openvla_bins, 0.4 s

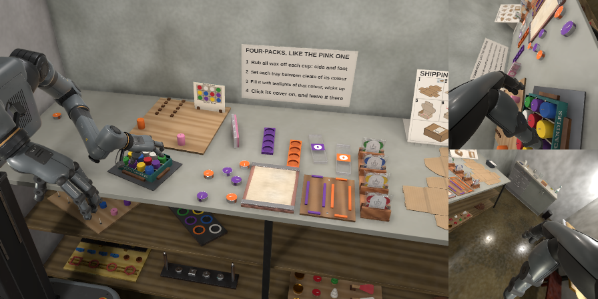R -309 97 850, 3 81 58, 98 9 -17, 96, tips 17 -13 122, 29 106 123, 6 107 125, -18 107 121. L -293 28 1647, -6 45 89, -93 31 -22, 96, tips 17 12 122, 29 -103 124, 6 -104 125, -13 -41 66. Base. Camera 1883, -3 -81 -58

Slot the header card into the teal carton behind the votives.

128 128 128 128 128 128 255 128 128 128 128 128 128 128 128 128 128 128 128 130 125 130 128 127 126 255 128 124 129 127 134 130 128 132 128 128 128 128 128 128 128
